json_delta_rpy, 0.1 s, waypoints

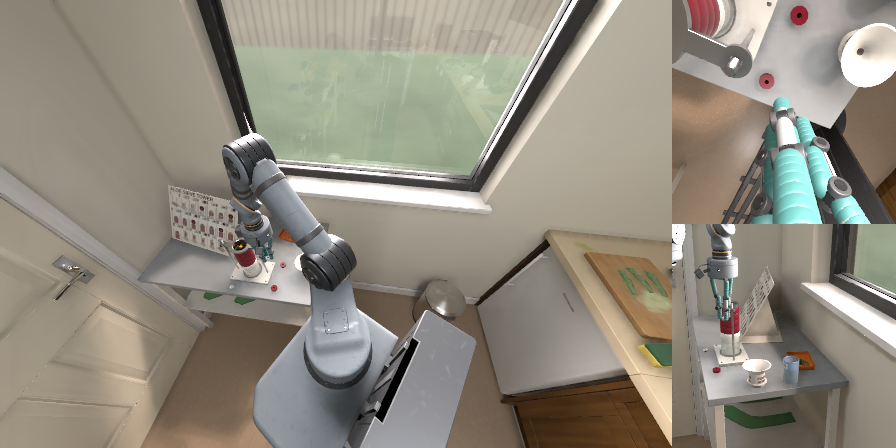R 515 -137 220, 0 0 -100, 11 -99 0, 17. Base. Camera -14 106 989, 40 -53 -75, -80 -60 0

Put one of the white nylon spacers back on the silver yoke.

{"arm": {"position": {"x": 40.0, "y": -2.0, "z": 64.5}, "rotation": {"roll": 0.1, "pitch": 0.4, "yaw": -4.2}, "grip": 0.10}}
